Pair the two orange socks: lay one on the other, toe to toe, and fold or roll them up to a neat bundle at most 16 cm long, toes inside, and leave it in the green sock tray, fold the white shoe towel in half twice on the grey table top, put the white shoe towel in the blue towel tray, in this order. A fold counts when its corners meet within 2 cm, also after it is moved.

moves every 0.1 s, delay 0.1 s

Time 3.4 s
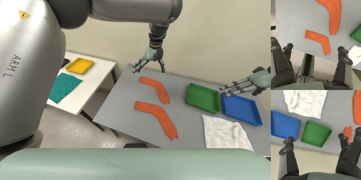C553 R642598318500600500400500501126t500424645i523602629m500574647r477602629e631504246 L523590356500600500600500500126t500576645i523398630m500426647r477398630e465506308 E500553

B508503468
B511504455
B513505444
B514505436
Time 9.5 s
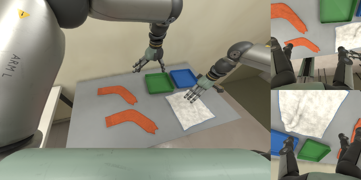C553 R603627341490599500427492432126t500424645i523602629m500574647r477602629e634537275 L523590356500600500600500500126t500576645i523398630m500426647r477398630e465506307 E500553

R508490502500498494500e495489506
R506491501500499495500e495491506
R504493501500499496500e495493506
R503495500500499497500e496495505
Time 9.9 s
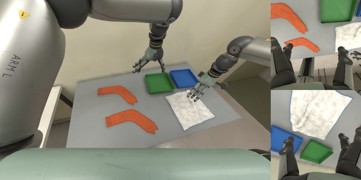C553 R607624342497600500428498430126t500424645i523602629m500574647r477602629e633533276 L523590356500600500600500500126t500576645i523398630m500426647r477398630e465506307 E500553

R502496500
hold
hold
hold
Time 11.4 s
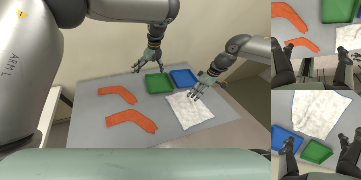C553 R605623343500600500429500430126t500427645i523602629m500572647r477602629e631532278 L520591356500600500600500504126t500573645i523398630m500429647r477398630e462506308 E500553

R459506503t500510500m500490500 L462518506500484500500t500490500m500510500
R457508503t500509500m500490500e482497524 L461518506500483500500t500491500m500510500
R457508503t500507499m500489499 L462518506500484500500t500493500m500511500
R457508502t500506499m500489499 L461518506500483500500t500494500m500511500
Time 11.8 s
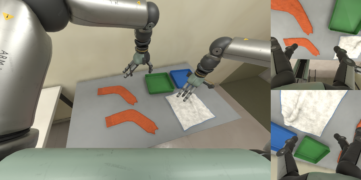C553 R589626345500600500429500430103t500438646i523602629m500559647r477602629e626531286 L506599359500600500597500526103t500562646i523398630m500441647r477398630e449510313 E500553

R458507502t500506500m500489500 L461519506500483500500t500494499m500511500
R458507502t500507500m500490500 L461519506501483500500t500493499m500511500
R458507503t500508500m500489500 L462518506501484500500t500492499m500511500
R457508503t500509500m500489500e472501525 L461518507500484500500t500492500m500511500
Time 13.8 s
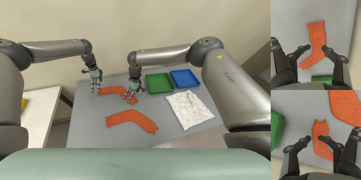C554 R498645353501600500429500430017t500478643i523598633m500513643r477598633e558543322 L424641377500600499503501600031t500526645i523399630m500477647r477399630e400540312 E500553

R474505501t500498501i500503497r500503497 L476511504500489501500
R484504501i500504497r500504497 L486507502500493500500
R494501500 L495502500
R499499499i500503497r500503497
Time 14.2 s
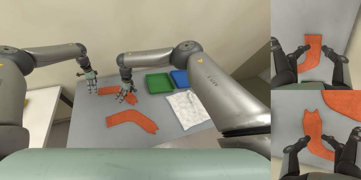C554 R486648355501600500429500430031t500475645i523601630m500523646r477601630e545546321 L412648379500600500485500599031t500526645i523399630m500477647r477399630e399545311 E500553

Ri500501499r500501499 L501498499
hold
hold
hold
R502499499 L502498498
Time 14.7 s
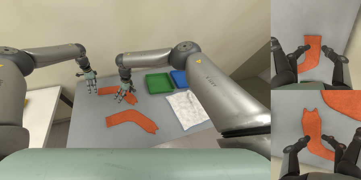C554 R485648355500600500429500430031t500475645i523603629m500523646r477603629e544546321 L412648379500600500485500599031t500526645i523399630m500477647r477399630e399545311 E500553

R504499499
L502497498
hold
L501499498
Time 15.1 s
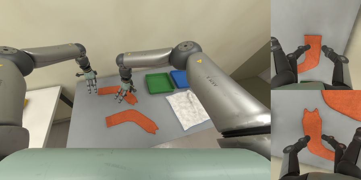C554 R486648355500600500429500430031t500475645i523603629m500523646r477603629e545546321 L412647379500600500485500599031t500526645i523399630m500477647r477399630e398545311 E500553

hold
R503503498 L504503498
R508510498 L509509497
R512517497 L513516496
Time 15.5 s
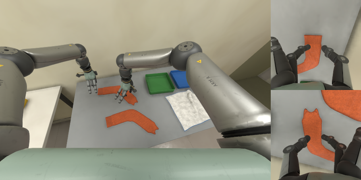C553 R487649355500600500429501430031t500475645i523603629m500523646r477603629e545546321 L413649379500600500485500599031t500526645i523399630m500477647r477399630e399546312 E500553

R513521497 L514522496500501501500
R511524497 L513525497
R509525498 L511526497501501500500
R508525498 L509526497
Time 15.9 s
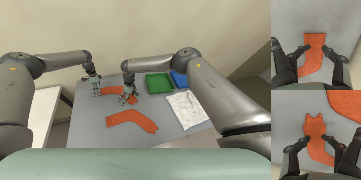C554 R491659354501600500429500430031t500475645i523603629m500523646r477603629e548552321 L418659378500600500486500599031t500526645i523399630m500477647r477399630e401551313 E500553

R507524497 L508524497500501500500
R506520498 L507520498
R504514499500500501500 L504514498
R502509499 L501509498
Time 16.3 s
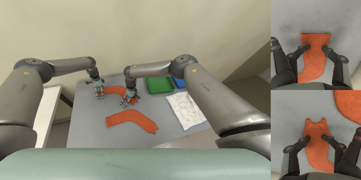C554 R493669354500600500429500430031t500475645i523603629m500523646r477603629e549559321 L421669377500600500487500599030t500525645i523399630m500477646r477399630e405558315 E500553

R501505498 L501504498
L501502498
R501503499
Lm500498501
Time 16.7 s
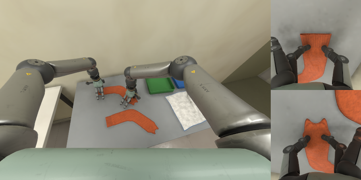C553 R493670354500600501429500430030t500475644i523603629m500523646r477603629e548560322 L421669378500600500487500599030t500525645i523399630m500478646r477399630e406559316 E500553

hold
Rm500501501
Rt500499501
Lt500500501m500498501
Rt500501501m500499501 Lt500498501m500501501
R501503498t500504501m500496501 Lt500496500m500504500
Lt500495500
Rt500505500m500495500 Lt500495500m500505500
Rt500506500m500495500 Lt500495500m500504500
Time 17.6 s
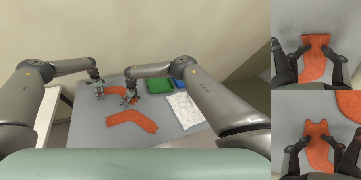C553 R493669354500600501429500430025t500478645i523603629m500520647r477603629e549559322 L421669378500600500487499599024t500522645i523399630m500480646r477399630e405559315 E500553

Rm500495500 Lt500495500m500504500
Rt500505500m500495500 Lt500495500m500504500
Rt500505500m500496500 Lt500496500
Rt500505500m500496500 Lt500496501m500503501
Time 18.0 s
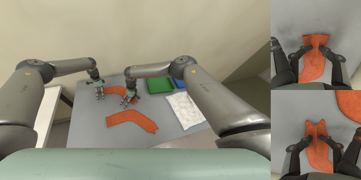C553 R493669354500600501429501430014t500483645i523603629m500515646r477603629e549559322 L421669378500600501487499599014t500516645i523399630m500485646r477399630e405559315 E500553

Rt500504500m500496500 Lt500496501m500503501
Rt500504501m500496501 Lt500496500m500504500
Rt500504501m500497501 Lt500495500m500505500
Rt500504501m500496501 Lt500495500m500505500
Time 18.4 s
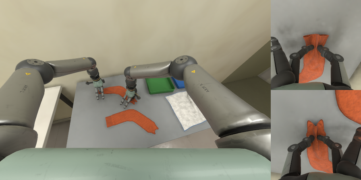C553 R493669354500600501429500430004t500488645i523603629m500510646r477603629e549559322 L421669378500600500487499599006t500512645i523399630m500488646r477399630e405559315 E500553

Rt500505500m500495500
Rt500505500m500495500 Lt500495500m500505500
Rt500502499i500499501m500496499r500499501 Lt500499500m500505500
Rt500508497i500496503m500488495r500496503 L500503498t500498499m500503499
Rt500513494i500494505m500481491r500494505 Lt500492496i500501500m500511495r500501500
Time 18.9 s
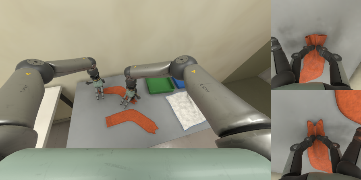C553 R493669354500600501429500430000t500490646i523603629m500508647r477603629e549559322 L421669378500600500487500599001t500509646i523399630m500491647r477399630e405559315 E500553

Rt500515493i500494505m500479489r500494505 Lt500487494i500504503m500517491r500504503
Ri500494505r500494505 Lt500486494i500506505m500520490r500506505
Ri500494505r500494505 Li500506504r500506504
Ri500493505r500493505 Lt500486494i500504503r500504503
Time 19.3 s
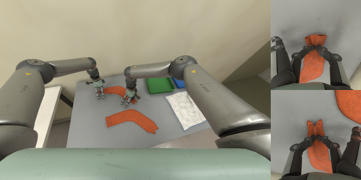C553 R493669354500600501429500430000t500491645i523596634m500508647r477596634e549559322 L421669378500600500487500599000t500509645i523405636m500492646r477405636e405559315 E500553

Ri500493504r500493504 Li500503502r500503502
Ri500493504r500493504
Ri500493504r500493504
Ri500493504r500493504 Li500499499r500499499
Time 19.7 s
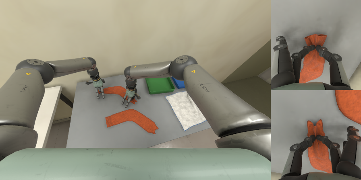C553 R493669354500600501429500430000t500491645i523587640m500508647r477587640e549559322 L421669378500600500487500599000t500509645i523412641m500492646r477412641e405559315 E500553

Ri500493504r500493504
hold
R502500497 L501498496i500497498r500497498
R503494495 L502492494
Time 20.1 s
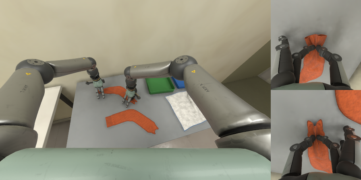C553 R493669354500600501429500430000t500491645i523580645m500508647r477580645e549559322 L421669378500600500487500599000t500509645i523415643m500492646r477415643e405558315 E500553

R505483492 L504481491
R506471490 L506470487
R510466486 L510466481500499500500
R515468481500499500500 L514468476500498500500
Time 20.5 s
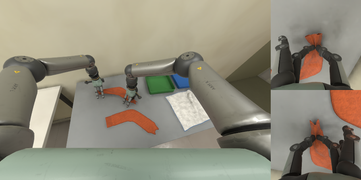C554 R495663351500600500429500430000t500491645i523579645m500508647r477579645e554555321 L423662374500600500488500599000t500508645i523415642m500491647r477415642e400553312 E500553

R521473477500497500500 L519473470500496500500
R526477473500495500500 L523478464500495500500
R529480469499495500500e532483496 L525482460499494500500
R531483467499495500500 L526484460499494500500e492491494
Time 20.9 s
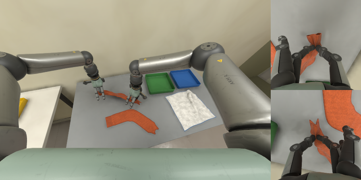C553 R504650340500600501432500426000t500491645i523579645m500508647r477579645e570544321 L431650360500600501481499598000t500508645i523415642m500491647r477415642e390546306 E500553

R532489466500495500500 L527489458499494500500
R531496466500496500500 L528494458500495500500
R532503464499496499500 L527503457500496500500
R532506464499497499500 L526506457499496500500
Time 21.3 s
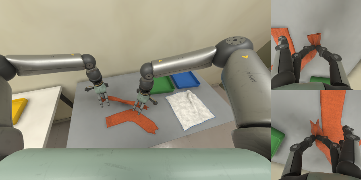C553 R516647328499600501437500422000t500491645i523579645m500508647r477579645e581542319 L441646345500600501474499597000t500508645i523414642m500491647r477414642e388545305 E500553

R530509464500497500500 L526508457499496500500
R526510465500497500500 L525508458500497500500
R518513467 L519510460500497500500e508509505
R509515469499499500500 L511514463e505508505
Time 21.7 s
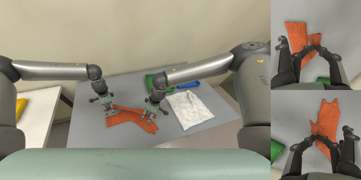C553 R529651311500600500441500419000t500491645i523579645m500508647r477579645e594546315 L453650324499600501468499595000t500508645i523414642m500491647r477414642e390549307 E500553

R502518471 L504518467
R497519473 L498519470
R496520478 L497520475
R497519484e490515503 L497521481
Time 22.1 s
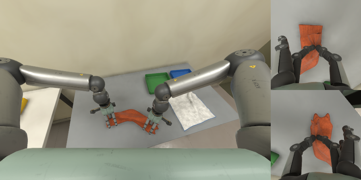C553 R530657300500600499442499419000t500491645i523579645m500508647r477579645e593551316 L455656312499600501467499594000t500508645i523414642m500491647r477414642e390553307 E500553

R499518491 L498520489
R501518497 L500519495
R500514499 L501514498
R500508500 L501509500
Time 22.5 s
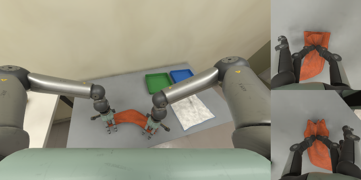C553 R530666296500600499442500419000t500491645i523579645m500508647r477579645e590558316 L454666307499600500467500594000t500508645i523414642m500491647r477414642e390560306 E500553

R500504499
L500501499
hold
hold
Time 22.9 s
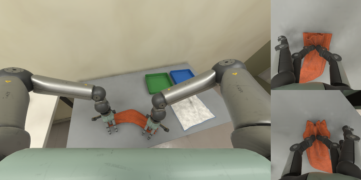C553 R529669296500600499442499419000t500491645i523579645m500508647r477579645e590560316 L454669307499600500467499594000t500508645i523414642m500491647r477414642e391561306 E500553

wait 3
R500500500
hold
hold
Li500496498r500496498
Rt500511495i500503498m500483492r500503498 Lt500490495i500496497m500516492r500496497
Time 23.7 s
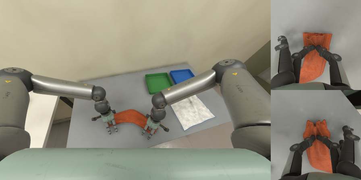C553 R529669296500600499442499419000t500491645i523579645m500508647r477579645e590560316 L454668307499600500467500594000t500508645i523414642m500491647r477414642e390561306 E500553

Rt500498498i500511493m500498497r500511493 Lt500503498i500492494m500502497r500492494
R500499499t500485499i500518489m500514499r500518489 Lt500516500i500492494m500487500r500492494
Rt500482500i500517489m500519500r500517489 Lt500519500i500490492m500482500r500490492
Rt500482500i500513490m500519501r500513490 Lt500518500i500490492m500480501r500490492
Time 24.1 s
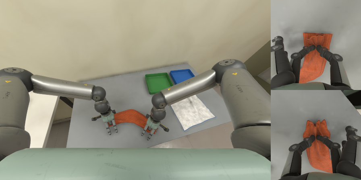C553 R529669296500600499442499419011t500485644i523593637m500513645r477593637e590560316 L454669307499600500467500594011t500515645i523406636m500487646r477406636e390561306 E500553

Rt500490501m500510501 Lt500510500i500493494m500489501
Rm500503500 Lm500496500
Rt500499500
R500500499 Lm500501500
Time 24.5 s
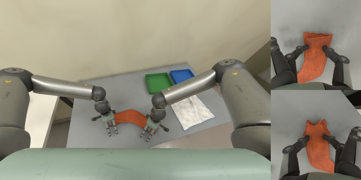C553 R529669296500600499442499419036t500472645i523598633m500526646r477598633e590560316 L454669307499600500467499594037t500528645i523398629m500473646r477397629e390561306 E500553

R500501499
L500500499
R501501499 L500501499
L500501499
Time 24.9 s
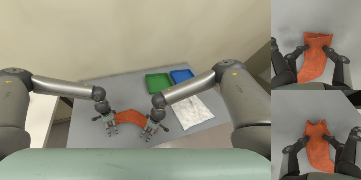C553 R529669296500600499442499419036t500473645i523598633m500526646r477598633e590560316 L454669307499600500467500594037t500528645i523398629m500473646r477397629e390562306 E500553

R500501499 L501501499
R500501500t500499500 L501501499
R500502500 L500501499
hold
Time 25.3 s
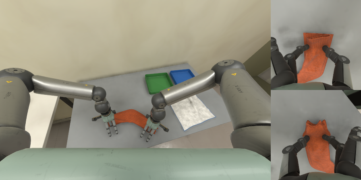C553 R529670296500600499442499419036t500473645i523598633m500526646r477598633e590561316 L454669307499600500467499594037t500528645i523398629m500474646r477397629e391562306 E500553

Rm500501501 L500501500
hold
L500501499
Rt500498501 Lt500501501
hold
Rm500502501 Lt500502501m500499501
R501496499t500494501m500506501 L500499499t500503501m500497501
R501489499t500490500m500510500 L500495499t500504501
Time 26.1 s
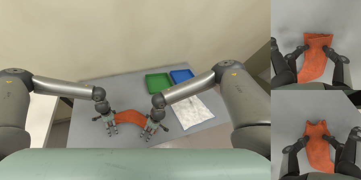C553 R529669296500600499442499419036t500472645i523598633m500526647r477598633e590561316 L454669307499600501467499594037t500528645i523398629m500474647r477397629e391562307 E500553

R500480499501502500500t500490500m500510500 L500487500m500497500
R499472500501504500500t500496500m500504500 L500478500t500503500m500499500
R498473501500508500500m500499500 L496476500t500500499
R497480502500513499500t500502500 L491478501
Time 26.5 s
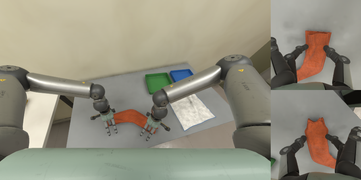C553 R529659297500600500436500423053t500464645i523598633m500535647r477598633e591554316 L453662307499600500467499594043t500531646i523398629m500471647r477397629e389557305 E500553

R496486502500516500500 L486482505
R496488503500518500500 L479485507
R496489504500518500500 L476488508
R495490503500517500500e495492502 L475489508
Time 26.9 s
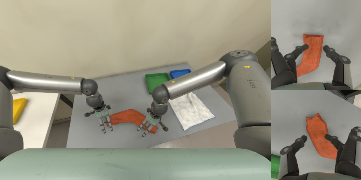C553 R527653298500600500419500442050t500465645i523598633m500533647r477598633e590551317 L445655310500600500467500594042t500530645i523398629m500471647r477397629e381552299 E500553

R495490503500517500500 L475490508
R496490503500518500500 L474489508
R497490504500518500500 L475489508
R496491503500518500500 L476489508e485492481
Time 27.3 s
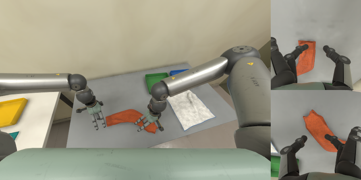C553 R525649300500600500406500465050t500465645i523598633m500533647r477598633e589547317 L434650314500600500467500594042t500530645i523398629m500471647r477397629e373549290 E500553

R496493503500518500500 L475489509e487493482
R496494503500518500500e495492502 L475489509e489493482
R496496504500518500500e493485502 L475489508
R496497504500518500500e491488501 L475490508
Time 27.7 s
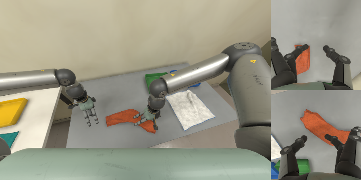C553 R523647302500600500400500492050t500465645i523598633m500533647r477598633e587544318 L423646318500600500467500594042t500530645i523398629m500471647r477397629e367546282 E500553

R496497503500518500500 L475490508
R497497503500518500500 L475490508
R497497504500517500500 L476489509
R497498503500517500500 L476490508
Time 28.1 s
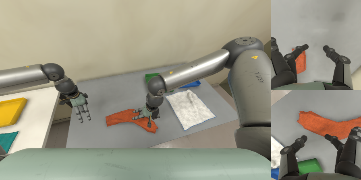C553 R521645304500600500402500519050t500465645i523598633m500533647r477598633e585542318 L412641322500600500467500594042t500530645i523398629m500471647r477397629e363545274 E500553

R496498503501517500500 L476490508
R496498503501517500500 L476491508e495496491
R498498502500514500500 L482492506e498495495
R499498501500509500500 L488494503
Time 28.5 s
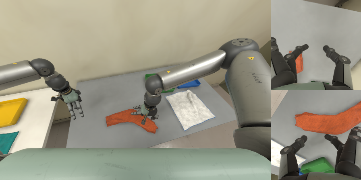C553 R519645306500600501408500540050t500465645i523598633m500533647r477598633e584543319 L402639326500600500467500594042t500530645i523398629m500471647r477397629e361546270 E500553

R500499500500505500500 L494496502
hold
hold
hold
hold
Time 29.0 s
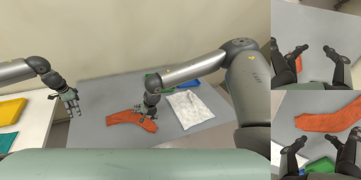C553 R519644306500600501411500546050t500465645i523598633m500533647r477598633e584542319 L400637327500600500467500594042t500530645i523398629m500471647r477397629e361544269 E500553

hold
R502500499
hold
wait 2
B501499505
